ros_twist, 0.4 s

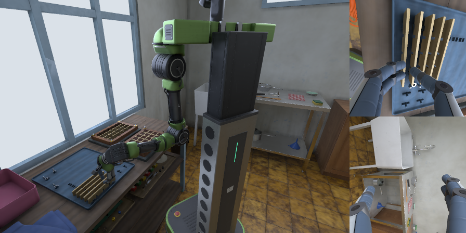R 432 -609 306, 65 -71 -28, 19 -21 96, 126, tips 0 -75 146, 12 74 147, -12 74 147. L 135 575 70, 23 15 -96, 80 53 27, 7, tips 0 13 146, 12 -12 147, -12 -11 147. Base. Camera -654 619 721, 79 -46 -40, -51 -86 -1

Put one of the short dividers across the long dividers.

right_twist: {linear: {x: 0.000, y: 0.000, z: 0.000}, angular: {x: 0.00, y: 0.00, z: 0.00}}
right_gripper: {position: 0.126}
right_thumb: {thumb_x: 0.000, thumb_y: 0.000, thumb_z: 0.000}
right_index: {index_x: 0.000, index_y: 0.000, index_z: 0.000}
right_middle: {middle_x: 0.000, middle_y: 0.000, middle_z: 0.000}
left_twist: {linear: {x: -0.001, y: 0.001, z: -0.047}, angular: {x: 0.00, y: 0.00, z: 0.02}}
left_gripper: {position: 0.008}
left_thumb: {thumb_x: 0.000, thumb_y: 0.000, thumb_z: 0.000}
left_index: {index_x: 0.000, index_y: 0.000, index_z: 0.000}
left_middle: {middle_x: 0.000, middle_y: 0.000, middle_z: 0.000}
cmd_vel: {linear: {x: 0.000, y: 0.000}, angular: {z: 0.000}}
